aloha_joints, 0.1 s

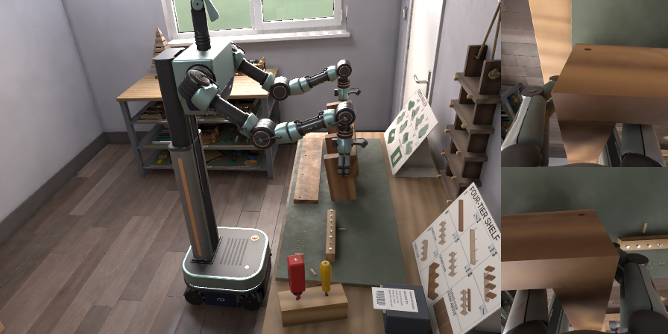R joints 48 3 63 2 -111 88, 638 -265 968, -1 0 -100, 0 -100 0, 26, tips 0 -23 145, 12 21 146, -12 21 146. L joints 48 3 64 2 -112 89, 635 261 967, -2 0 -100, 1 -100 0, 26, tips 0 23 145, 12 -20 147, -12 -20 146. Torso joints 762. Base. Camera 612 -1600 1784, -22 83 -51, 98 19 -10
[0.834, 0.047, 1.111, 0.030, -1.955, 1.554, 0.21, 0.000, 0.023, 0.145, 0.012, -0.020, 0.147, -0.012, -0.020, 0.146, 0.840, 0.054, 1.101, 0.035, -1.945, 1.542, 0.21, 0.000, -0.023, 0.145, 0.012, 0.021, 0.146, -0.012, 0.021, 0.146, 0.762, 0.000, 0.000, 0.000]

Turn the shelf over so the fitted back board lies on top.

[0.725, 0.056, 1.333, 0.046, -1.914, 1.563, 0.09, 0.000, -0.010, 0.127, 0.012, 0.007, 0.135, -0.012, 0.006, 0.135, 0.725, 0.066, 1.334, 0.062, -1.904, 1.555, 0.09, 0.000, 0.012, 0.127, 0.012, -0.007, 0.134, -0.012, -0.005, 0.135, 0.763, 0.000, 0.000, 0.000]
